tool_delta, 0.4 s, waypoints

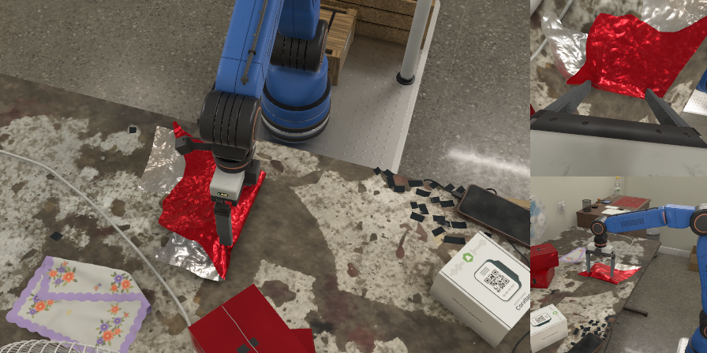R -57 1132 683, -1 100 -1, 25 1 97, 128. Camera 1914, 0 83 56, 100 0 0

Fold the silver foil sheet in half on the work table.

R502500517500500500500
